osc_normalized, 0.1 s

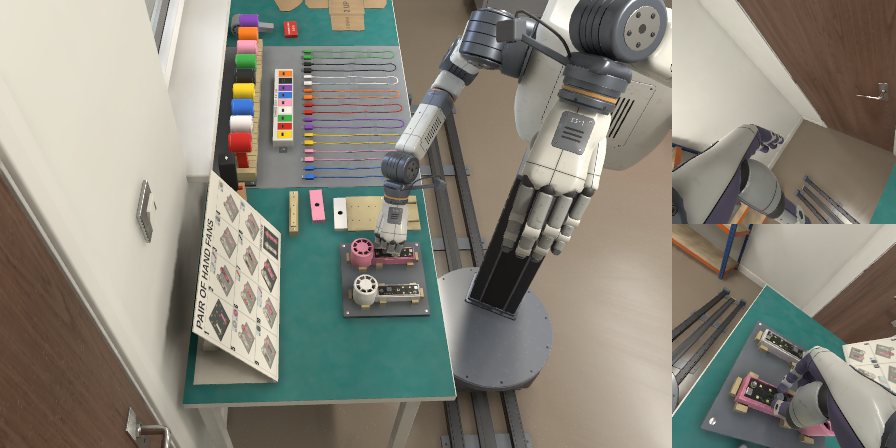R 230 -302 58, 0 -1 -100, 96 29 0, 2, tips 16 35 124, 16 59 125, 7 45 64, -10 42 57, -22 41 52. L 598 -68 773, 0 0 -100, -100 0 0, 96, tips 15 12 123, 21 -106 124, 4 -106 125, -13 -107 122, -28 -104 102. Base. Camera 1110 -102 1342, -55 -23 -80, -41 91 2

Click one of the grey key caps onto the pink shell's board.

[0.000, 0.000, 0.000, 0.000, 0.000, 0.000, 0.86, 0.000, -0.009, 0.001, -0.001, 0.010, 0.001, 0.000, 0.000, 0.000, 0.000, 0.000, 0.000, 0.000, 0.000, 0.000, 0.000, 0.000, 0.000, 0.000, 0.000, 0.000, -1.00, 0.000, 0.000, 0.000, 0.000, 0.000, 0.000, 0.000, 0.000, 0.000, 0.000, 0.000, 0.000, 0.000, 0.000, 0.000, 0.000, 0.000, 0.000]
